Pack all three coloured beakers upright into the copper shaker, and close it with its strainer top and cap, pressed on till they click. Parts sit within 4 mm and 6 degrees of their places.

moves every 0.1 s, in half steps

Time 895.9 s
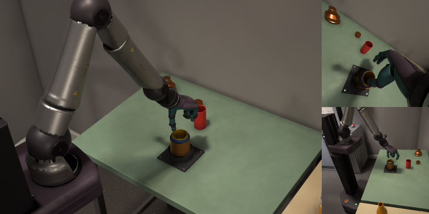C537 R501761570500600500575500566061t515508624i524584625m506584626r490542558l478541553e449632523

R556488615r500499503
R557494616500494497500r500500502l500500503
R554504613r500500502l500500502
R548510603500494497500r500500502l500500502
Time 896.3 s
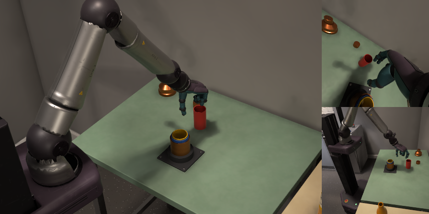C537 R511759590500600500573500569064t515507624i524586625m506586625r490541562l478539558e454639530

R539516579r500500502
R529518557r500500502
R515516531r500500502
hold
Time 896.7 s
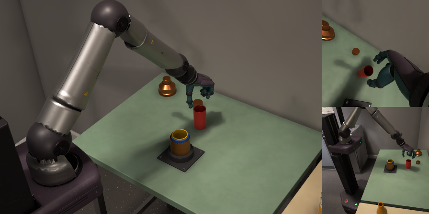C537 R517762602500600499572500570064t515507624i524586625m506586625r490540565l478539559e458645536

hold
R502498499
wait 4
R502498496
hold
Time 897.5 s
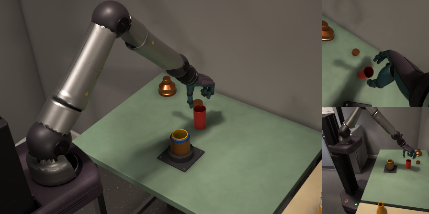C537 R517763602501600500572500570064t515507624i524586625m506586625r490540566l478539559e458646537

hold
hold
hold
R499510498t500504500i499498500m500498500
R499524498t501508500i499496500m500496499r500500498l501500499
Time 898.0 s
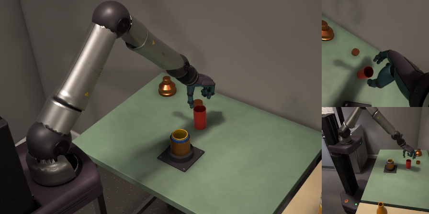C537 R517763602501600500572500570063t515508624i524586625m506586625r490540566l478539559e458646537

R499540498t500503500i500498500m500499500r500500501l501500500
R500548497t500498500r500500501
R500544497i500501500l500500501
R499538496t500498500i500501500
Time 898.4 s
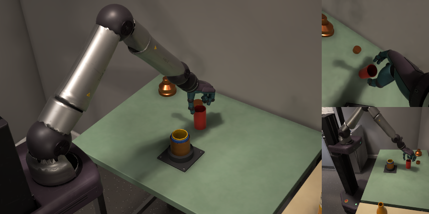C537 R517770602501600500572500570060t515510624i524584625m506584625r490540566l479539560e460650540

hold
R497512497
hold
hold
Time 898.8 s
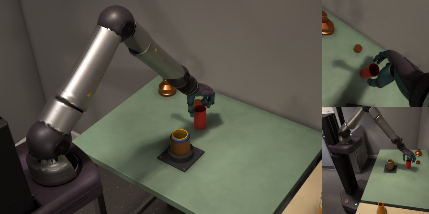C537 R517773602501600500572500570060t515510624i524584625m506584625r490540566l479539560e460652542

hold
Rt500506500i500494500m501494500
Rt500512500i500488500m501488500
Rt500512500i500488500m500488500
Rt500511500i500488500m500488500
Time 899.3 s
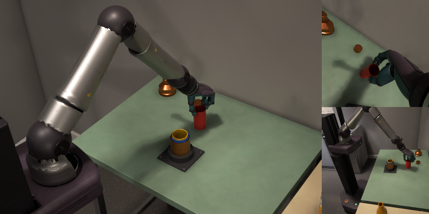C537 R517773602501600500572500570042t515518625i524575626m507575626r490540566l479539560e460652542

Rt500499500i500499500m500499500
Rt500505499i499499499m500499499r500500499l500500499
Rt501511498i499498499m500498498r500500497l500500497
Rt501513498i499496499m500496498
R500496497t501511498i500495499m500495498r500500497l501500497
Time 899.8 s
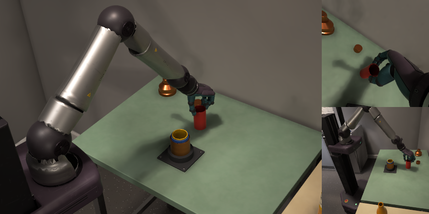C537 R517773602501600500572500570040t515519624i524574625m507574625r490540564l479539557e460652542

R500480497t501512498i500493499m500493498r500500497
R499460496r500500497l501501498
R497432490i499493499r500500497l500500498
R489410478501502502500
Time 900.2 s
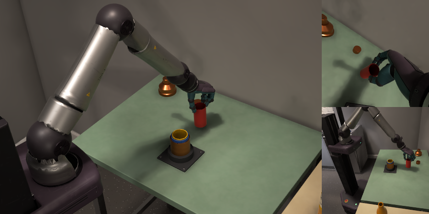C537 R517770602501600500572500570039t515519624i524574625m507573625r490540561l479540555e459649540

R480394460r500501497l500500498
R470390439501504502500
R459398419498504501500
R452412404498504501500r499501498l500501499
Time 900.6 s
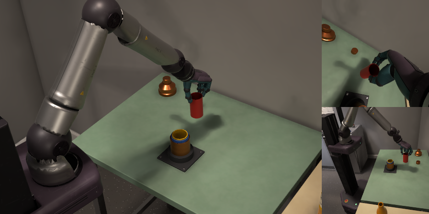C537 R514754596500600501573499569039t515519624i524574625m507573625r490541558l479540553e453636528

R447430391498504501500
R443444384
R443462384500504500500r500502499l500501499
R445476390501504502500
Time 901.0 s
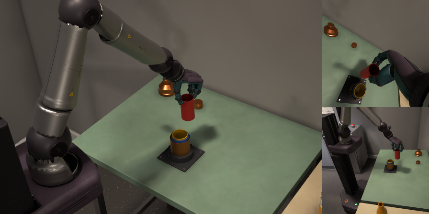C537 R505742577500600500574500567039t515519624i524573625m507573625r490542556l478541552e443626513

R455494410
R465506433500502503500
R480510460498502501500
hold
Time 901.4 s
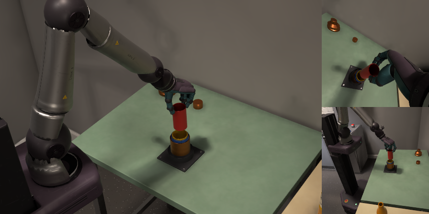C537 R499741565500600501575500566039t515519624i524573625m507573625r490543556l478542551e438623505

hold
hold
hold
R500504497501500502500
R500508497
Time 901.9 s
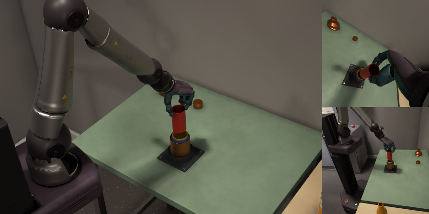C537 R498742564500600500576500565039t515519624i524573625m507573625r490543556l478542551e438623505

R500512497503500503500
R500512500
R499518498
R499526498
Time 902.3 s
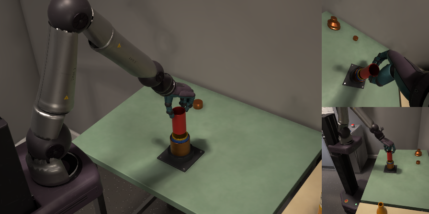C537 R498744564498600501576501565039t515519624i524573625m507573625r490543556l478542551e440623505

R499534498
R500540497
R499548498
R499556496
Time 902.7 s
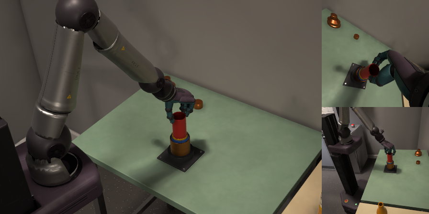C537 R499750564498600501576501565039t515519624i524573625m507573625r490543556l478542551e444626509

R497564497
R500568497e539534553
R500562497e535534549
R500550497502500499500e529528541
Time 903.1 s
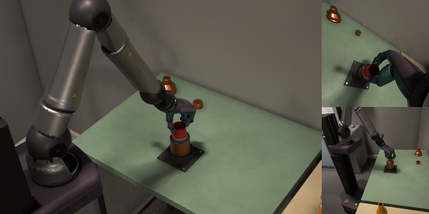C537 R498761564498600501576501565039t515519624i524573625m507573625r490543556l478542551e450631517

R500534497e520520528
R497522497e514514520
R499512498e509508511
Re504504505
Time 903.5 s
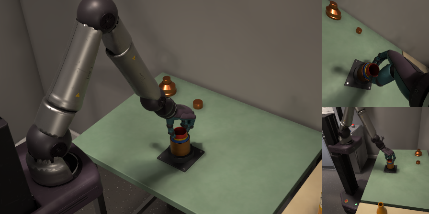C537 R498766564498600502576500565039t515519624i524573625m507573625r490543556l478542551e453633521

hold
hold
R499498498t500509499i499495500m500496500
R499494498t500503500i500498500m500499500
R498482504t500499500i500501500m500501500
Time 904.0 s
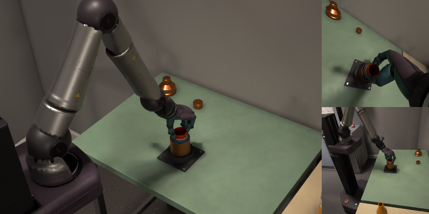C537 R499766564499600502576500565040t515518625i524574626m507573625r490543556l478542551e453633521

R497470515t500497500i500503500m500503500
R494464546500498500500t500495500i500505500m500505500
R489468581500494500500t500493500i500508500m500508500r500498504l501498502
R486478615500492500500t500496500i500506500m500506500r500499503l501497503
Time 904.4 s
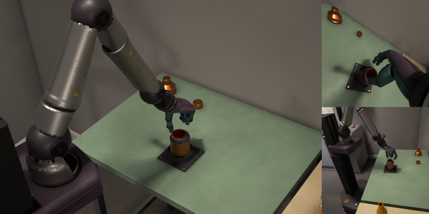C537 R498761570498600502575500566051t515513625i524579626m507579625r490543557l478541551e449632522

R484486635500490500500r500498506l500499504
R481494643500488500500r500499504l500499503
R480498646499488498500r500500504
R480500646499488498500r500500502l501500502
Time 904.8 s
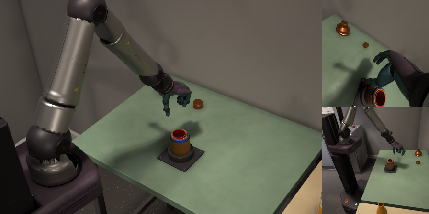C537 R496760589498600501572501570056t515511625i524582626m507582625r490541562l478539556e445635533

R480502646500488497500r500500502l501500502
R482504645502488499500r500500502
R482506645502486499500r500500502l500500502
R483508643502486499500r500499501
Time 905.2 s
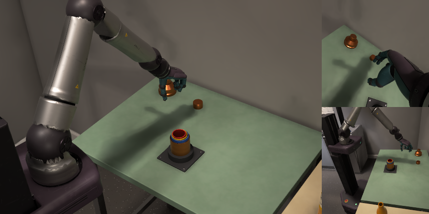C537 R493760613499600500567501575056t515511625i524582626m507582625r490541565l479539558e441643546

R482510645502486499500r500499501
R482512645502488499500l500500501
R482514642500488500500
R483516636500490500500
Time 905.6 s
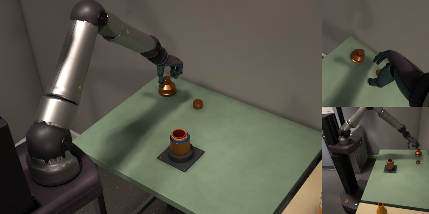C537 R490763639499600500560501580056t515511625i524582626m507582625r490540566l478539559e440654557

R484520625502490499500
R487522601502492499500
R490524573502494499500
R495516541
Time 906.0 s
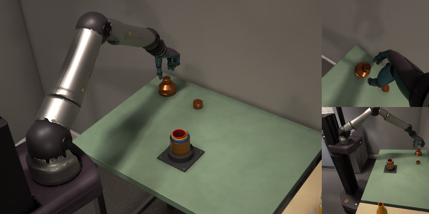C537 R488766656499600499557501582056t515511625i524582626m507582625r490540566l478539560e441668565

R497508518502498499500
hold
hold
hold
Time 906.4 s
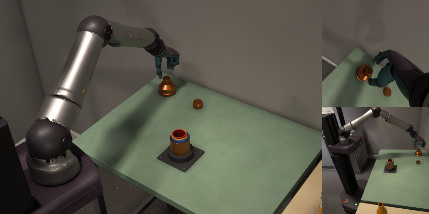C537 R487768660500600500556500583056t515511625i524582626m507582625r490540566l478539560e441670567

R501510502t500505500i500495500m500495500
R504524505
R504538505t500505500i500495500m500495500
R504546502t500503500
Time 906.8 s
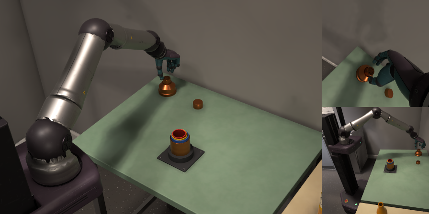C537 R488772661500600500556501583046t515516625i524577626m507577625r490540566l478539560e441673568

R502544499t500508499i499496499m499496499r500500498l501500498
R500536497t500501500i500500499m499500500r499500500l501500500
R499524496i500501500m500501500r500500501
Rt500497500r500500501l500500501
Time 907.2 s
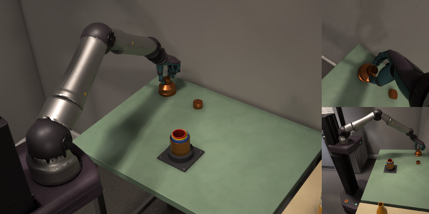C537 R488777661500600500556500583042t515519625i524576625m506576625r490540566l479539559e442677569

Rt500498500
hold
R499498498
hold
Rt500505500i500495500m500495500
hold
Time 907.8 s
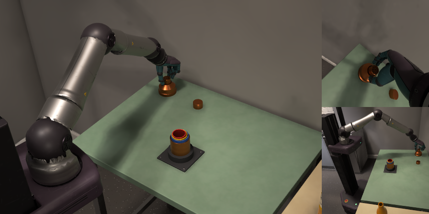C537 R488778661500600500556500583040t515519625i524574625m506574625r490540566l479539560e442678569

Rt500505500i500495500m500495500
Rt500505500i500495500m500495500
Rt500504500i500495500m500495500
Rt500504500i500495500m500495500
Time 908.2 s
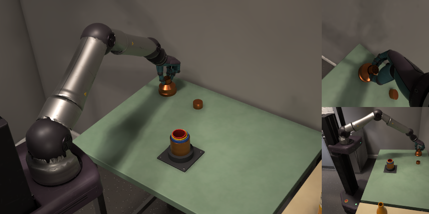C537 R488778661500600500556500583030t515524625i524569625m506568625r490540566l479539560e442678569

Rt500499500i500495500m500495500
Rt500501500i500499500m500499500
Rt501518495i499493498m500493497r500500498l500500499
Rt503535487i498486495m499487494r500500497l501500497
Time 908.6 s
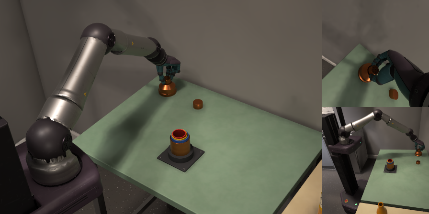C537 R488778661500600500556500583025t515526624i524565625m507566625r490540565l479539559e442678569

Rt505544479i497479492m499480490r500500497
Rt505542480r500500497l501501497
R500488497t505542480i496478492m499478490r500500497
R500472497r500500497l500500498
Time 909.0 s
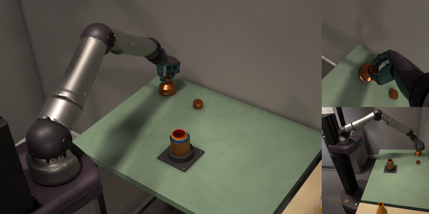C537 R488778661500600500556500583023t515528624i524565625m506566625r490540561l479540555e442678569

R501446486500502500500r500500497l500500498
R504422463
R506408435500506500500i498478491m500479490r500501497l500501498
R510408409500508500500
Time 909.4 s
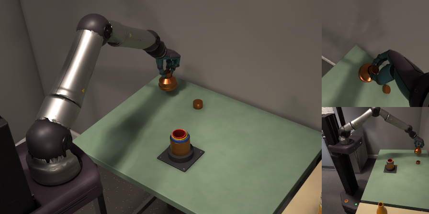C537 R488768657500600500557500582023t515528624i524565625m506566625r490540559l479540553e441668566

R511416387500510500500
R512428373500510500500r500501499l500501499
R513438365500510500500
R515446361498510501500
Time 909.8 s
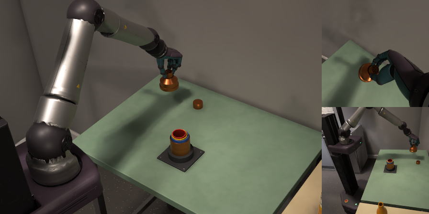C537 R491755636500600501562499579023t514527624i526564625m507566625r490541557l478541552e439651554

R515454358498512501500t507542480r499501499l500501499
R515458358498512501500
R514464356500512500500
R514466356500512500500
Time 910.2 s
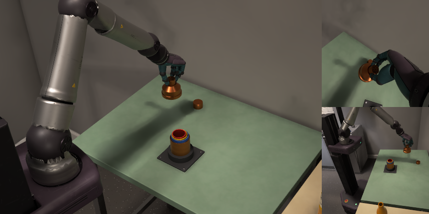C537 R493749616500600501566500575023t515527624i526564625m507566625r490542556l478542551e437638541

R514470354499512498500
R514474354497512500500
R514478354498512501500
R514482354498510501500
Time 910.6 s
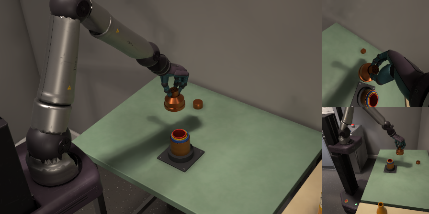C537 R495745591500600500572500570023t515527624i526564625m507566625r490542556l478542551e436629527

R514486356500510500500
R513492362500510500500
R510498380500508500500
R509506407
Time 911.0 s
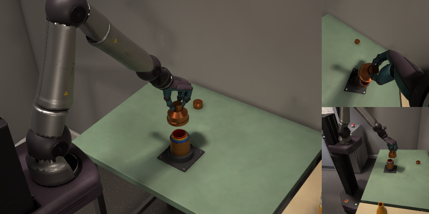C537 R497744570500600501575499566023t515527624i526564625m507566625r490542556l478542551e437624513

R506510438498504501500t508542480r500501500
R502508465
hold
hold
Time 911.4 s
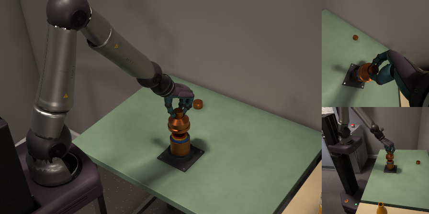C537 R498745564500600500576500565023t516527624i526564625m507566625r490543556l478542551e439624508

hold
hold
R504520502497500505500
R508540504493500511500
R512554505491500515500
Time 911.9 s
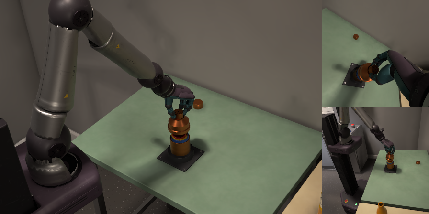C537 R498747564498600498576503565023t516527624i526564625m507566625r490543556l478542551e441625509

R515552506491500515500
R511542504
R504530502
R496520495500500500500
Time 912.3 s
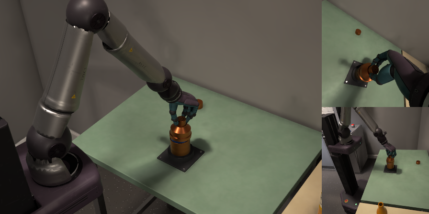C537 R500755565491599495575510565023t516527624i526564625m507566625r490543556l478542551e449629513

R488512492502500496500
R485506489504500492500
R487504490507500489500
R490506490508500488500t506542479i495478491
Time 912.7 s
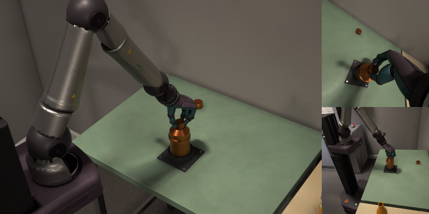C537 R499757564494600496576507565023t517527624i526564625m507566625r490543556l478542551e448629514

R491510492508500488500
R492508494505500491500
hold
hold
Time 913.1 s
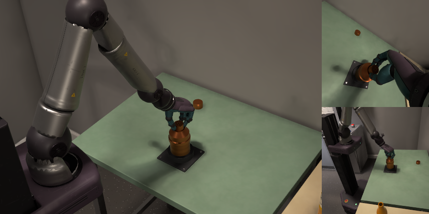C537 R498758564500600500576500565023t517527624i525565625m507566625r490543556l478542551e447629516

hold
hold
R502506499
R503514500
R503520500
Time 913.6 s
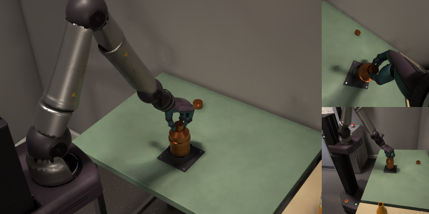C537 R498759564500600500576500565023t517527624i525565625m507566625r490543556l478542551e448629517

R502522499
R500524497
Rt504542479i495480492
hold
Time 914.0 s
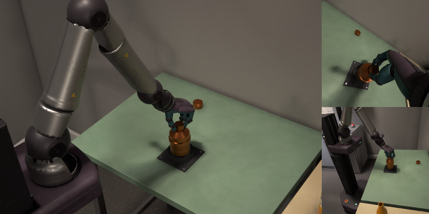C537 R498759564501600500576499565023t516527624i524564625m506565624r490543556l478542551e449630518

hold
hold
R501510494t503533487i498484495m499485494
R501502494t501512497i499494498m500495498
R501498494t500499500i500501500m500501500
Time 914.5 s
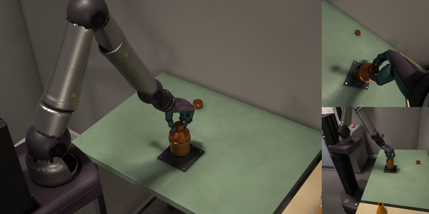C537 R498759564500600500576500565025t516526624i524565625m506566624r490543556l478542551e448630517

R502494496t500497500i500503500m501503500
R500478497t500495500i500505500m500504500
R502458499t500486500i500515500m500515500r500498503l501498503
R501430507t499488500i499514500m500512501r500497504l501497504
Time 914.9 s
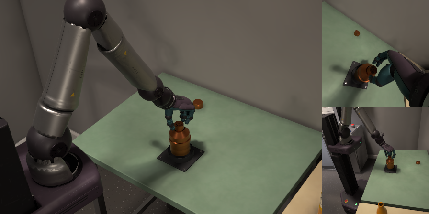C537 R498757564500600500576500565039t516519624i524573625m506573625r490542557l478542551e447628516

R505416522t499493500i500508500r500500505l500499504
R516442560500498500500t499499500i500501500r500500503l500499502
R525482596500496500500r500500502l500500502
R535524624501494502500t500501500r500500502
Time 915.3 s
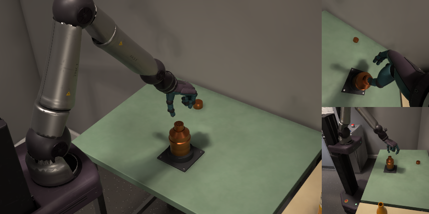C537 R500747571500600500576500566053t515512624i524580625m506580625r490541562l478539556e441626515

R537544636500492500500r500500502l501500502
R537554636500492500500r500500502
R534558633500492500500r500500502l500500502
R534562633500492500500r500500502l500500502
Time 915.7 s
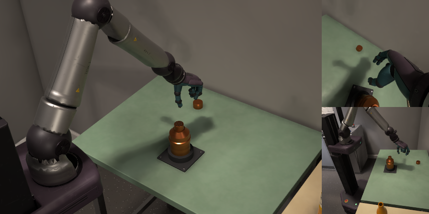C537 R507756596499600499572501569052t515513624i524580625m506580625r490541565l478539558e448636532

R534564630502492499500
R536568628502490499500r500499501
R535570627
R532570621503492500500
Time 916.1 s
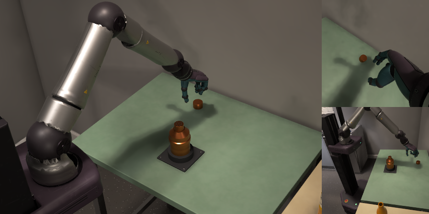C537 R513767617499600499569501572052t515513624i524580625m506580625r490540566l478539559e454651546

R530570612503494500500e538610562
R523562587503494500500
R518552560502496499500
R511534532
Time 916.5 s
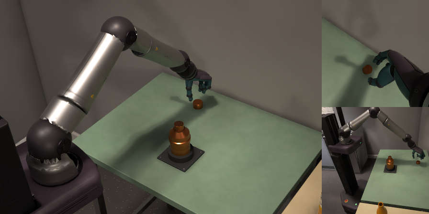C537 R516777631499600499567501575052t515513624i524580625m506580625r490540566l478539559e459666555

hold
hold
hold
hold
R503510500
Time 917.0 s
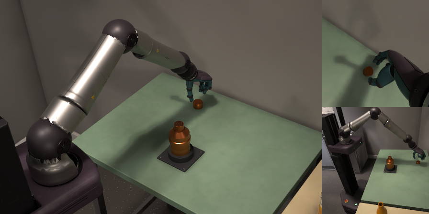C537 R517779632499600500566501575052t515513624i524580625m506580625r490540566l478539559e460669556

R504524502
R504540502
R503548500
R502544499
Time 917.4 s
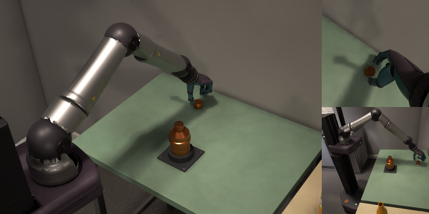C537 R517784633499600499566501575052t515513624i524580625m506580625r490540566l478539559e461673558

R500536497
R500522497
hold
hold
